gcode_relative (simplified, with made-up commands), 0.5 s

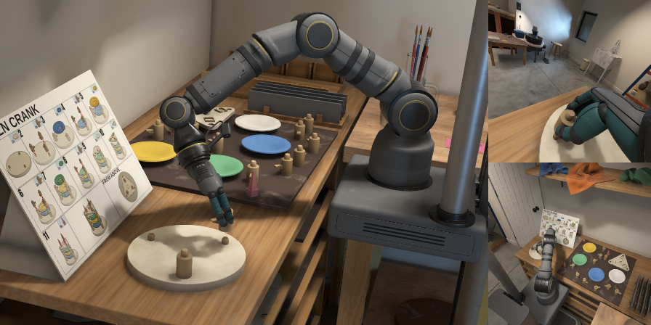R 353 306 939, -37 -18 -91, -45 90 1, 21, tips 13 22 104, 17 55 105, 3 56 105. Base. Camera -5 1542 1589, 24 -89 -39, -96 -28 6

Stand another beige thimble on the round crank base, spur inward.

G91 G1 X-1.5 Y-1.7 Z-19.1 A1.0 B-1.8 C0.5 S6.5
